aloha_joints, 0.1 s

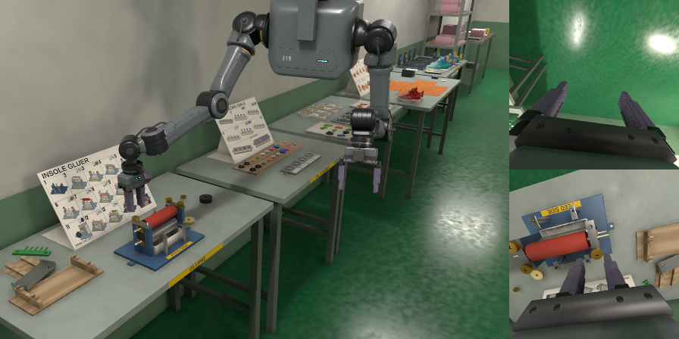R joints 38 6 20 44 41 -79 44, 572 -435 191, 0 0 -100, 97 -23 0, 36. L joints -11 6 0 126 1 -95 0, 417 279 327, 34 8 -93, 2 100 10, 94. Torso joints 712. Base. Camera 1728 438 908, -86 -33 -38, -37 93 2
[-0.195, 0.101, -0.001, 2.205, 0.012, -1.659, -0.007, 1.00, 0.657, 0.097, 0.341, 0.772, 0.718, -1.374, 0.763, 0.39, 0.712, 0.000, 0.000, 0.000]

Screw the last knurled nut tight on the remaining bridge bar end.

[-0.195, 0.099, 0.000, 2.205, 0.012, -1.660, -0.010, 1.00, 0.657, 0.098, 0.339, 0.771, 0.718, -1.375, 0.763, 0.39, 0.712, 0.029, 0.041, -0.073]
